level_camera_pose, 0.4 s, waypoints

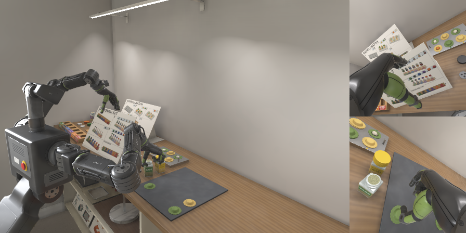R -90 543 1117, 1 100 1, 93 -1 37, 36, tips 15 12 112, 15 81 113, 6 44 74, -10 40 66, -21 39 59. L -367 327 1380, 0 100 0, -60 0 -80, 96, tips 15 12 123, 21 -106 124, 4 -106 125, -13 -107 122, -28 -104 102. Base. Camera 645, 1 25 97, 100 -3 0
R477636529501600501593499537036t500500500i500500500m500500500r500500500l500500500 L408582595500600500440500420096t500500500i500500500m500500500r500500500l500500500 B500500500

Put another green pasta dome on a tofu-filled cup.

R474650518500600501593499537035t500501500i501500500r500501500l501500499
